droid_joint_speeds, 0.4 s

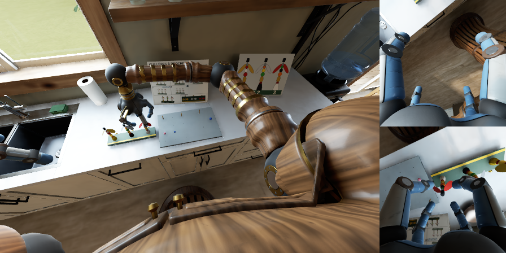R joints 13 78 -85 101 79 -97 66, 587 112 166, 0 0 -100, 93 36 0, 69, tips 0 -45 179, 45 0 179, 0 44 179, -44 0 179. L joints 100 102 -38 144 -39 107 -24, 265 360 484, 0 0 -100, 15 -99 0, 195, tips 0 110 179, 110 0 179, 0 -110 179, -110 0 179. Torso joints 428. Base. Camera 102 -18 749, 52 -17 -84, -30 -95 0

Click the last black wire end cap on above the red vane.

[0.11, 0.14, 0.09, 0.22, 0.19, -0.09, -0.19, 0.64, 0.000, 0.000, 0.000, 0.000, 0.000, 0.000, 0.000, 0.000, 0.000, 0.000, 0.000, 0.000, 0.00, 0.01, 0.00, 0.00, 0.00, 0.00, 0.00, 0.00, 0.000, 0.000, 0.000, 0.000, 0.000, 0.000, 0.000, 0.000, 0.000, 0.000, 0.000, 0.000, -0.002, 0.000, 0.000, 0.000]
